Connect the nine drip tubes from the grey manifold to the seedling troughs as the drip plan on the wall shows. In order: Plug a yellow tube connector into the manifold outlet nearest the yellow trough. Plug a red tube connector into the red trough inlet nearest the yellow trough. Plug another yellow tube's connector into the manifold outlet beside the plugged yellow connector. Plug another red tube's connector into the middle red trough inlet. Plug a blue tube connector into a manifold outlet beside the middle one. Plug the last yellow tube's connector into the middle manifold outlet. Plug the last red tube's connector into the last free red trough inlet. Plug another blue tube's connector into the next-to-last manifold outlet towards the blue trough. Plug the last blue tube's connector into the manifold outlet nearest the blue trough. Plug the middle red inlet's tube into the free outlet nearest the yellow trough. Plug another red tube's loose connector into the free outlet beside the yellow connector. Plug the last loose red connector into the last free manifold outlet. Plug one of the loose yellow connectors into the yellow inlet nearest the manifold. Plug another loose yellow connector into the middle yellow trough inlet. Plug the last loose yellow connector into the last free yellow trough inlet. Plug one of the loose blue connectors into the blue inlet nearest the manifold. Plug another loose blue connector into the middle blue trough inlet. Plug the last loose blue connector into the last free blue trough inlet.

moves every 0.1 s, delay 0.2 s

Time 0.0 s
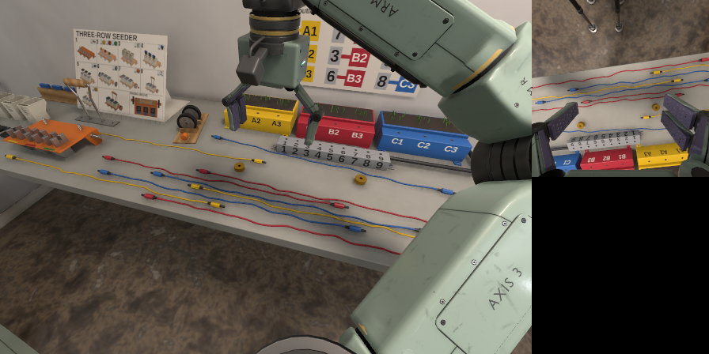C543 R505554341500600500409500541120e573536298 E524543

hold
B503503505
B509511517
B516521531
B521528539
B521528540
B517522532
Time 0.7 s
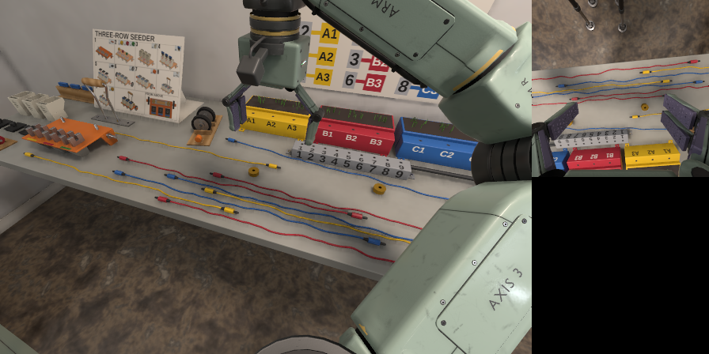C543 R505554341500600500409500541120e572536298 E524543

B508511516
hold
hold
hold
hold
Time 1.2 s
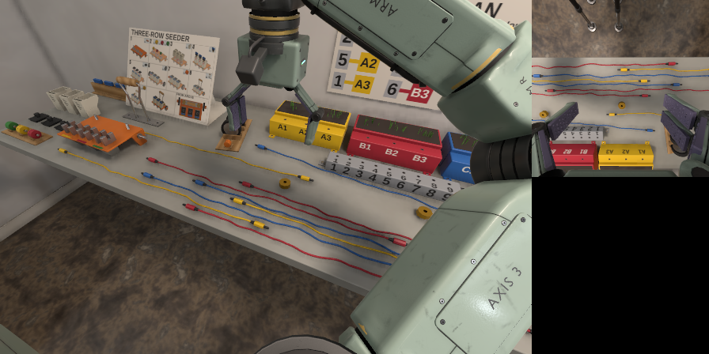C543 R505554341500600500409500541120e572535298 E524543

hold
hold
E489496
E467489
E445482
E438480
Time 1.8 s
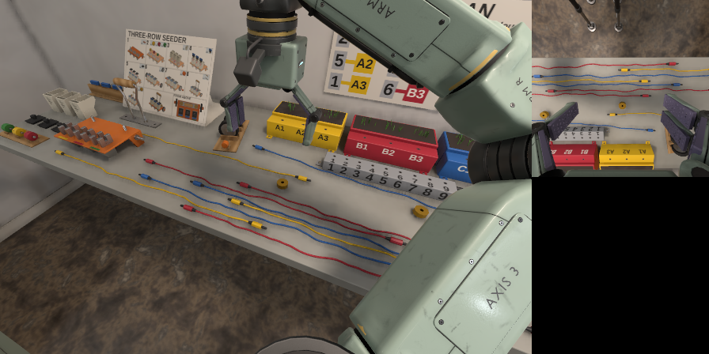C543 R503554341500600500408500539120e571536299 E523543

E454485
hold
hold
hold
hold
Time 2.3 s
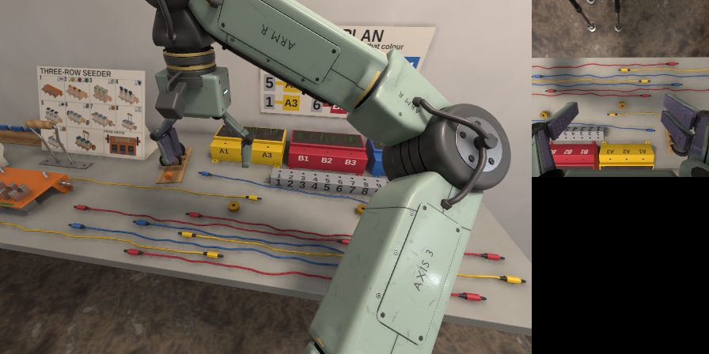C538 R478556337500600500401500517120e554537313 E509538

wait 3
R500496500e500496500
R500489500e500489500
R500481500e500482500
R500475500e499477500
R500473500e498475500
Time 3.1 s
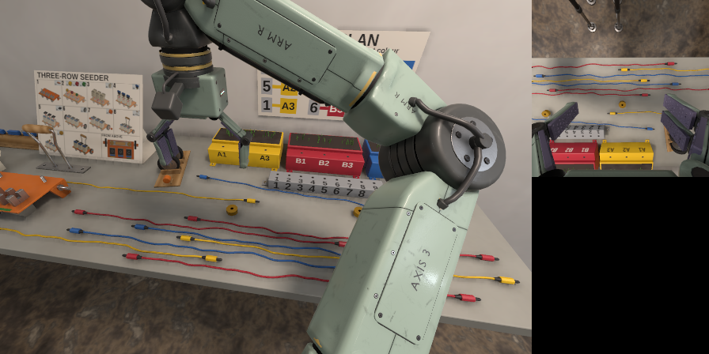C538 R477555337500600500401500516120e553538313 E509538

R500475500e499476500
R500478500e500478500
R500480500e500479500
R500483500e501480500
R500488500e502484500
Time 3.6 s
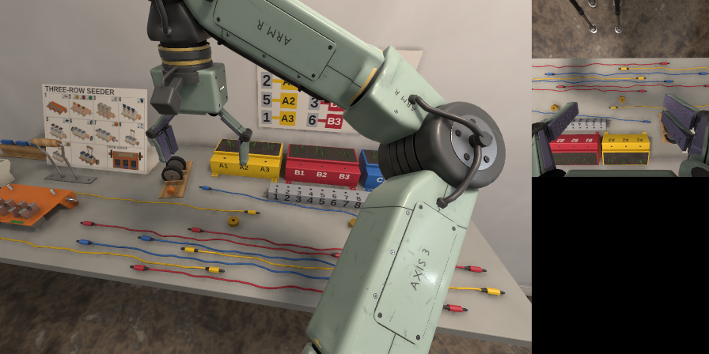C538 R477554337500600500401500516120e553537313 E509538

hold
hold
hold
hold
hold
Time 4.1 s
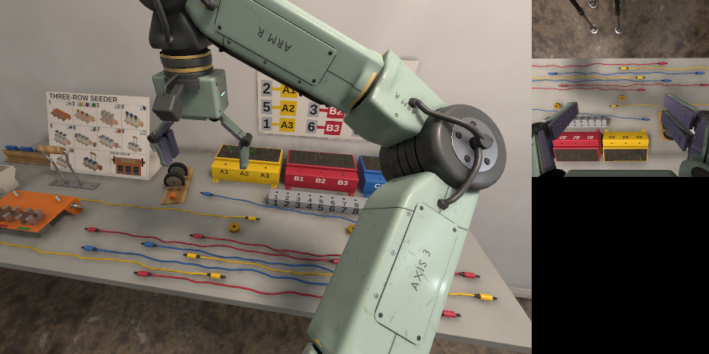C538 R477556337500600500401500516120e553537313 E509538

R500499500
R498496500500501502500
R496489501501503505500
R494481501502505509500e502501500
R492471501503507513500e502502500
R490461501503509517500e503502499
